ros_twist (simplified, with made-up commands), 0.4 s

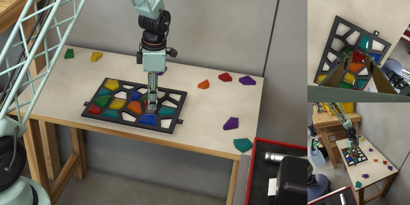R 729 -221 911, 0 0 -100, -95 -30 0, 49. Camera -609 -572 1935, 77 20 -60, 27 -96 2

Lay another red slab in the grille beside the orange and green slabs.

twist: {linear: {x: 0.000, y: -0.004, z: -0.007}, angular: {x: -0.01, y: -0.01, z: 0.05}}
gripper: {position: 0.035}
